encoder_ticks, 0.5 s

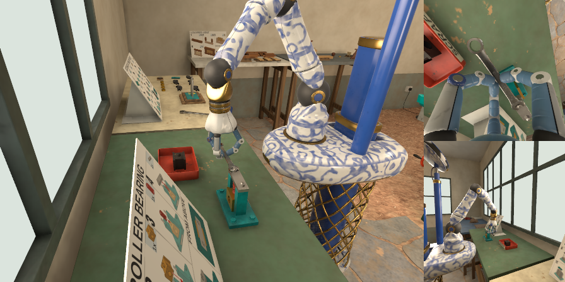R joints 13 25 40 112 -16 53 -84, 429 143 104, -9 2 -100, -48 87 6, 7, tips 0 -8 133, 17 10 133, -7 3 132. Torso joints 533. Base. Camera 624 802 508, -21 -86 -46, -97 22 2
2198,2332,2501,3325,1867,2656,1088,7,0,-8,133,17,10,133,-7,3,132,533,0,0,2048

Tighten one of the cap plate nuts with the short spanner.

2155,2211,2454,3465,2004,2564,1471,0,0,-5,130,11,6,130,-1,1,129,533,0,0,2048
